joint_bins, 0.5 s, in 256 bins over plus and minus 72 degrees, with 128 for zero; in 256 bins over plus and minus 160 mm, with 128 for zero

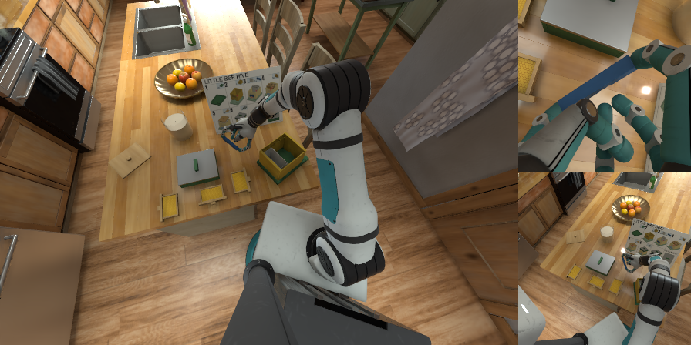R joints -35 42 99 59 48 -6, 444 469 154, -27 59 -76, 95 5 -31, 24, tips 0 28 99, 51 -17 146, 9 13 147, -9 13 146, -51 -17 146. Torso joints 855. Base. Camera 1 207 858, 40 12 -91, 29 -96 0

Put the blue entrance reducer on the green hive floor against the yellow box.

129 120 134 121 123 190 39 128 128 128 128 128 128 128 128 128 128 128 128 128 128 128 128 128 128 128
